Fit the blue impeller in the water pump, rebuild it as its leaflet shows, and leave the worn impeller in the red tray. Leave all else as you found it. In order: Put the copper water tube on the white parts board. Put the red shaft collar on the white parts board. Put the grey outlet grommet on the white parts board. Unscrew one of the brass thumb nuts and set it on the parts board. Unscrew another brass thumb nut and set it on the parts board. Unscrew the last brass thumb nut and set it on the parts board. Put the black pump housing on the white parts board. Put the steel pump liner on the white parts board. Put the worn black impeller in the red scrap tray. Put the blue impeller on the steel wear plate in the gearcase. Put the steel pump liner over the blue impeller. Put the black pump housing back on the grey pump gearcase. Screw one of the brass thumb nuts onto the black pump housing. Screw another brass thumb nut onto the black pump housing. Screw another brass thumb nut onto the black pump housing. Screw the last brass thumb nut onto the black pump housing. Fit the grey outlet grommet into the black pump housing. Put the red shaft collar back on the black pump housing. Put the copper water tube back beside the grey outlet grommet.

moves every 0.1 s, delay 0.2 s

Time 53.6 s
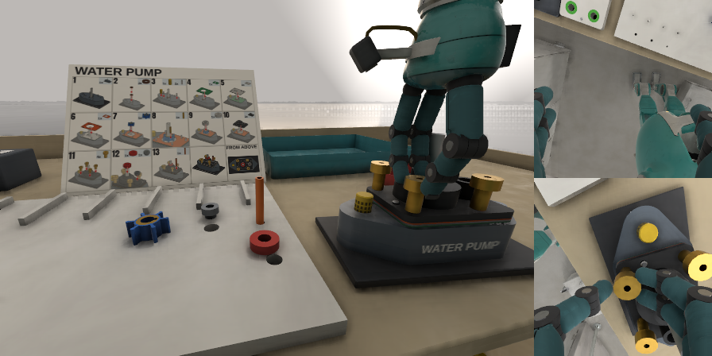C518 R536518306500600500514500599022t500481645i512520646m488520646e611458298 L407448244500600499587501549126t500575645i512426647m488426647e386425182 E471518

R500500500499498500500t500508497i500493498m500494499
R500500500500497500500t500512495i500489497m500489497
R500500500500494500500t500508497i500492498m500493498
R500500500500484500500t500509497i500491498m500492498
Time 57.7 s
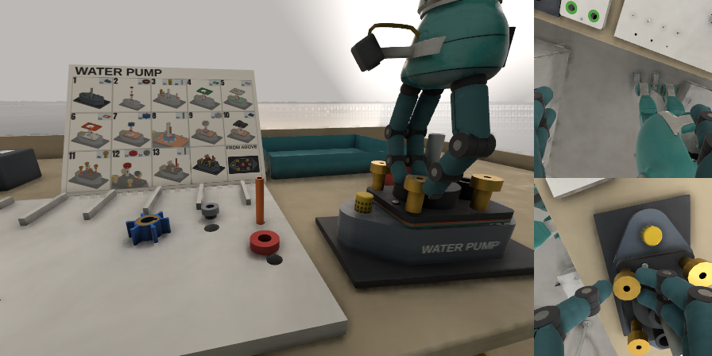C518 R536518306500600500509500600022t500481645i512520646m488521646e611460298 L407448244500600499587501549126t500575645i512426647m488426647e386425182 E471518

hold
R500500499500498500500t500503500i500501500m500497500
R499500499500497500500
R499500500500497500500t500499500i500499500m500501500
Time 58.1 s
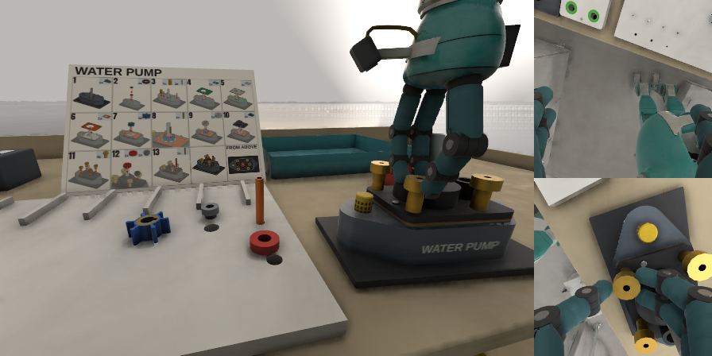C518 R536518306500600500514500599021t500481645i512520646m488519646e611460298 L407448244500600499587501549126t500575645i512426647m488426647e386425182 E471518

R500500500500495500500t500504498i500494498m500496498e501496499
R500500500500484500500t500511495i500489497m500491497
R500500500500471500500t500513495i500489497m500490497
R500500500500457500500t500508497i500491497m500493498
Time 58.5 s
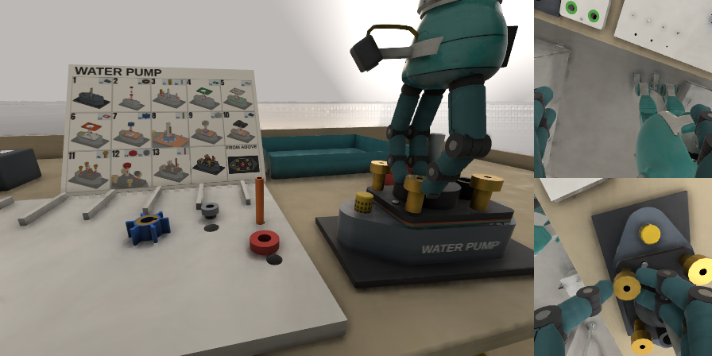C518 R536518306500600500500500600017t500484644i512519646m488518646e611459298 L407448244500600499587501549126t500575645i512426647m488426647e386425182 E471518

R501499500500447501500i500493498
R500500500499443501500t500509497i500492498m500493498
R500500500499442500500t500510496i500491497m500492497
R500500500499441500500t500512495i500490497m500490497
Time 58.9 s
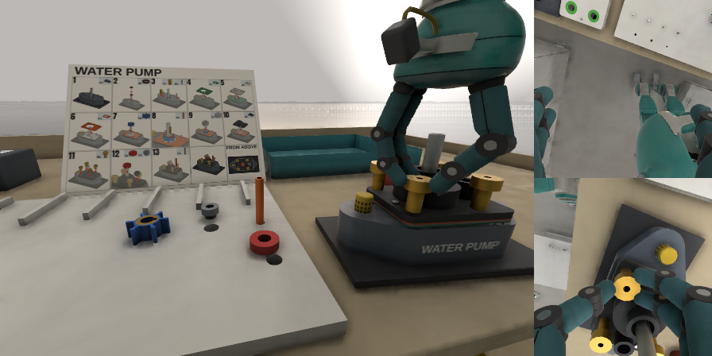C518 R537518306500600500432500574016t500485644i512518646m488517646e611460298 L407448244500600499587501549126t500575645i512426647m488426647e386425182 E471518

R499500500500441500500t500513494i500490496
R499500500500441500500
R499500499499445500500
R499500499499466500500e500498500
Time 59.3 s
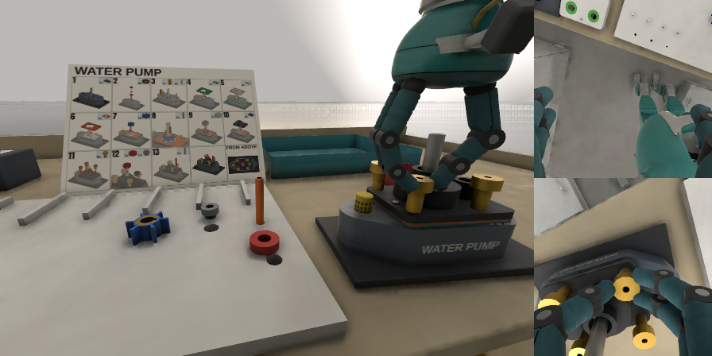C518 R537518307500600501400500505015t500484644i512517646m488516645e611461298 L407448244500600499587501549126t500575645i512426647m488426647e386425182 E471518

R499500499499488500500
hold
hold
R500500500500500500500
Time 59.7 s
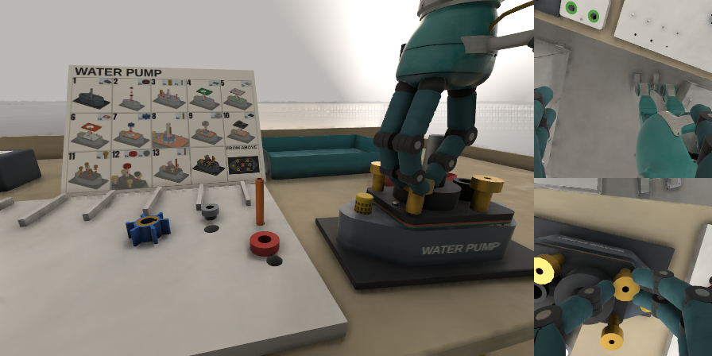C518 R537519307500600500407500463015t500484644i512516645m488516645e611461298 L407448244500600499587501549126t500575645i512426647m488426647e386425182 E471518

hold
hold
hold
R499500499500501500500t500512495i500493497m500493497
R499500498500505500500t500505498i500497499m500497499
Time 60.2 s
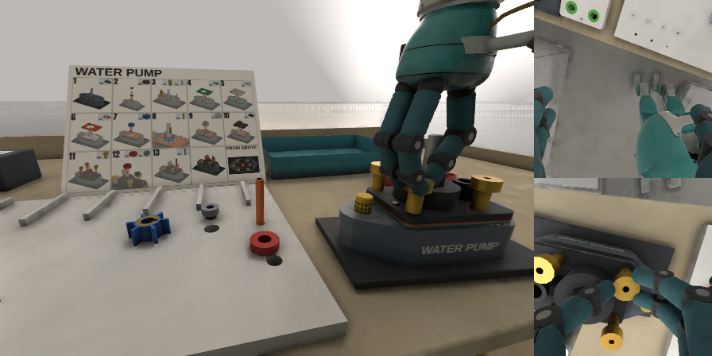C518 R537519307500600500407500463015t500484644i512517645m488516645e611461298 L407448244500600499587501549126t500575645i512426647m488426647e386425182 E471518

R499500498500517500500t500499500i500501500m500501500
R500500498500531500500t500498500i500502500m500502500
R500500498500545500500
R500500498500555500500
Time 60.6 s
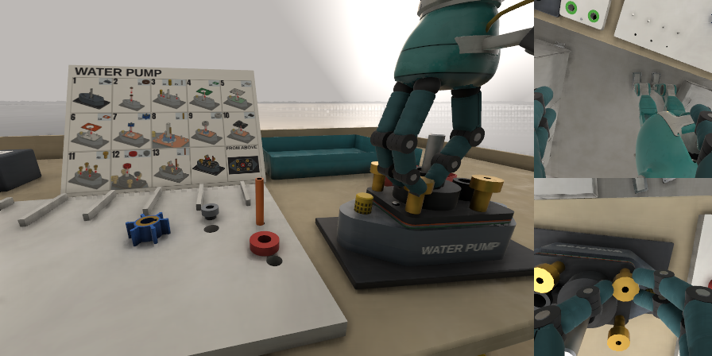C518 R537519307500600500402500481018t500482644i512517645m488517646e611461298 L407448244500600499587501549126t500575645i512426647m488426647e386425182 E471518

R500500499501558500500t500501500i500499500m500499500
R500500499501558499500t500501500i500499500
R499499499500558500500m500497500
R499500500500558500500m500497499
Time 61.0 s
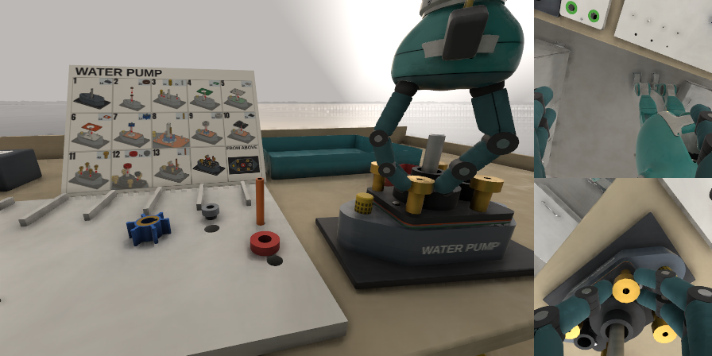C518 R537519306500600500419500559020t500482644i512518645m488520646e611460298 L407448244500600499587501549126t500575645i512426647m488426647e386425182 E471518

R500500500500558500500m500496499
R500500499500554500500
R500500499500534499500m500497499
R500500499500512499500m500497499
